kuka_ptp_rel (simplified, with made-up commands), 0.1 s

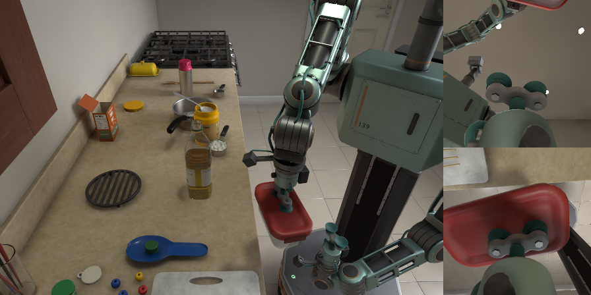R joints 145 -15 12 95 -6 -48 -123, 548 -74 189, 0 -1 -100, -56 -83 1, 0. L joints 17 0 146 63 40 -105 139, 438 39 63, 2 0 100, 52 86 -1, 40. Torso joints 727. Camera 1030 187 719, -59 -56 -58, -69 72 0

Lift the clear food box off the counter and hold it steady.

R: PTP_REL {A1 0.72, A2 0.06, A3 4.64, A4 1.23, A5 3.58, A6 0.55, A7 1.10}
L: PTP_REL {A1 0.06, A2 0.02, A3 -0.18, A4 -0.19, A5 -0.16, A6 -0.19, A7 0.02}
SET_torso({t1 0.9})
